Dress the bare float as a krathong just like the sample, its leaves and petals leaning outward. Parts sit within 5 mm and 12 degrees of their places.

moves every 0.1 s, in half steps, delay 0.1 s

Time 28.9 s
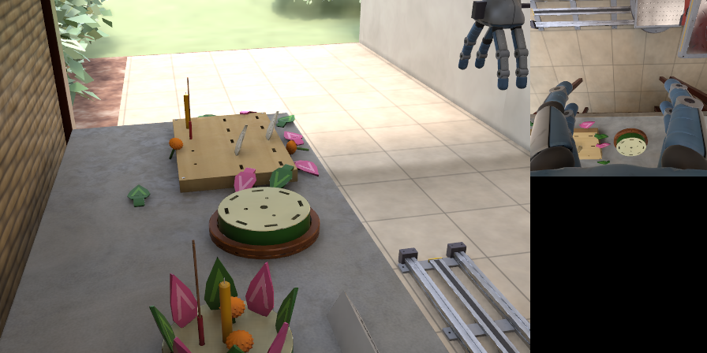C525 R608577525500600499519499402126t518426647i518574647m482574647r482426647e653471453

hold
B500498500
B500494500
B500487500
B500480500
B500473500
B500466500
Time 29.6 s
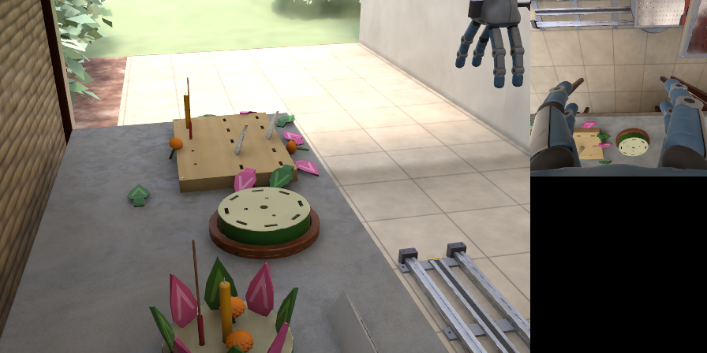C525 R607577530500600499519499402126t518426647i518574647m482574647r482426647e651471460

B500460500
B500454500
B500448500
B499443499
B499439499
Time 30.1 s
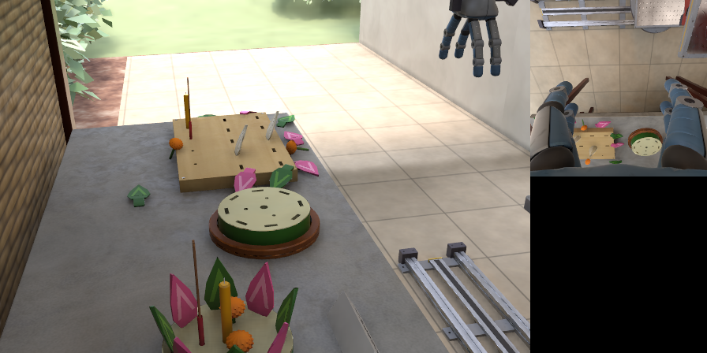C525 R603577552500600499519499402126t518426647i518574647m482574647r482426647e647472483

B500435500
B500431500
B500427500
B500425499
B500422500
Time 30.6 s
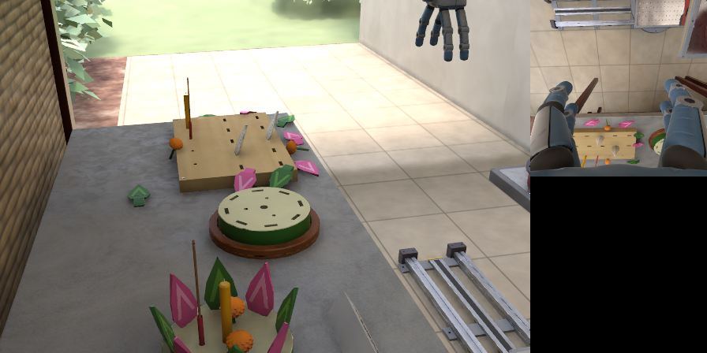C525 R596577585500600499519499402126t518426647i518574647m482574647r482426647e640472518

B500421500
B500420500
B499420499
B500421499
B500422500
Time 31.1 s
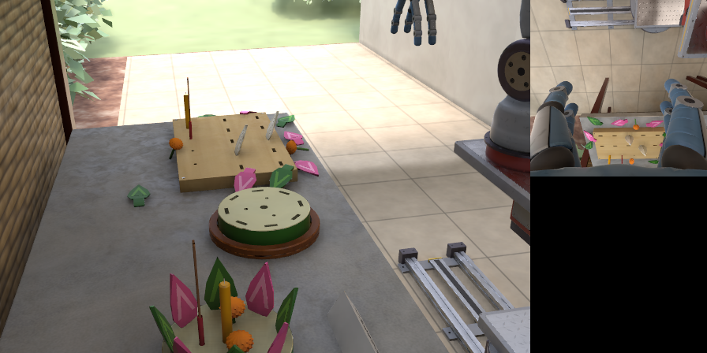C525 R588577629500600499519499402126t518426647i518574647m482574647r482426647e633471557

B500423500
B500425500
B500428500
B500431500
B500435500
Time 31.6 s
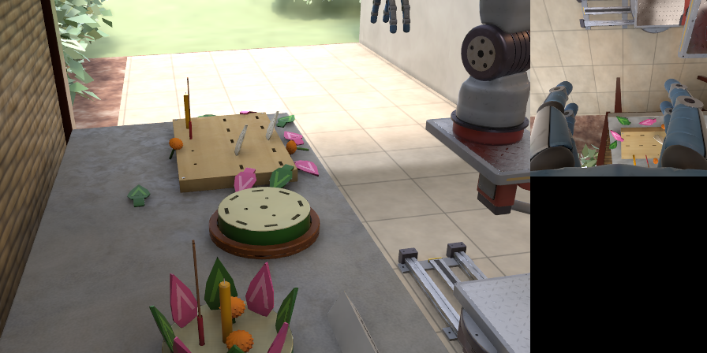C525 R582577661500600499519499402126t518426647i518574647m482574647r482426647e626471593

B500440499
B500445499
B500450500
B500455500
B500461500
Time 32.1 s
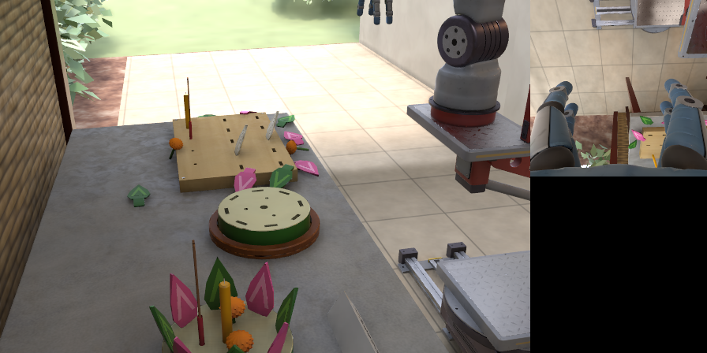C525 R576577692500600499519499402126t518426647i518574647m482574647r482426647e620471620

B500468500
B500474500
B500481500
B500488500
hold
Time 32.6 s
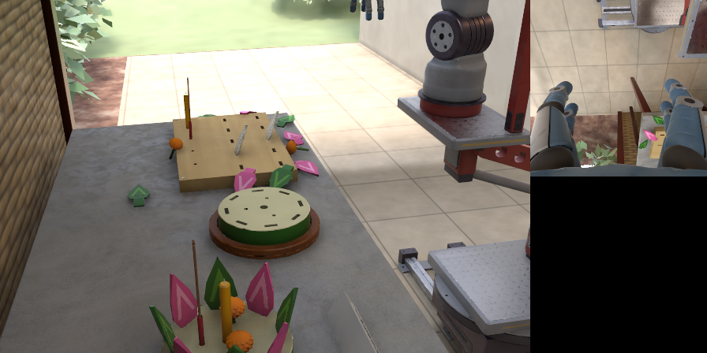C525 R574577704500600499519499402126t518426647i518574647m482574647r482426647e618471632

hold
hold
R493504495498504502500t500503500i500497500m500497500r500503500
R482510487496508501500t500507500i500493500m500493500r500507500
R466518474491518503500t500510500i500491500m500491500r500509500
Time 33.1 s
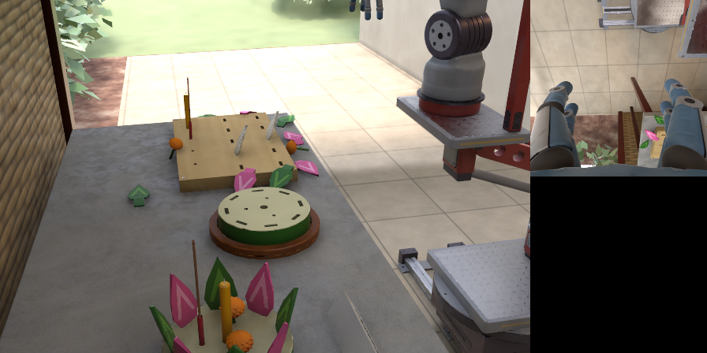C525 R573577703499600498517499401126t518428647i518571647m482571647r482429647e618472632

R451526464485528504500t500510500i500490500m500490500r500510500
R437536453479540507500t500508500i500490500m500490500r500510500
R429540448473548506500t500506500i500490500m500490500r500510500
R428540446469554505500t500505500i500489500m500489500r500511500
R427540448467554503500t500506500i500489500m500489500r500511500
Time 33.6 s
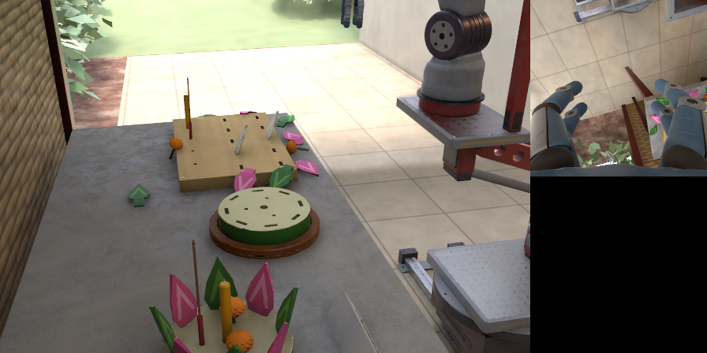C525 R558585692494598484487483402097t518442647i518555647m482555647r482445647e611473640

R429538450464556500500t500507500i500489500m500489500r500511500
R431538450462556498500t500508500i500489500m500489500r500511500
R435536453461554494500t500508500i500489500m500489500r500511500
R437536453461554492500t500508500i500489500m500489500r500511500
R436536455459552489500t500508500i500495500m500495500r500505500
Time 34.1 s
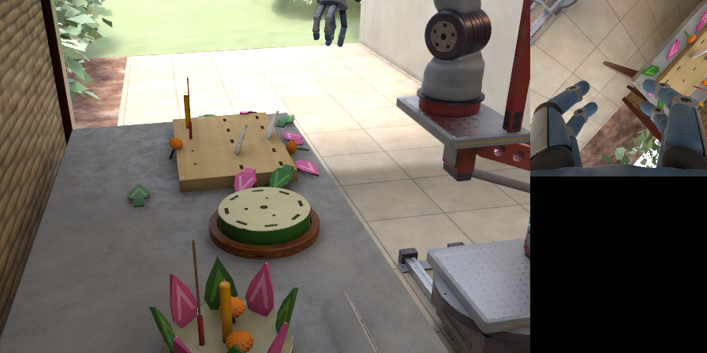C525 R541594680483590460444458428069t518454647i518539647m482539647r482461647e599477652

R437536453458550487500t500508500i500496500m500496500r500504500
R436536455456548485500t500505500
R439536454456548481500t500505500
R437536453455546479500t500501499i500498499m500498499r500502499
R435536453455544477500t500505499i500492498m500492498r500508498
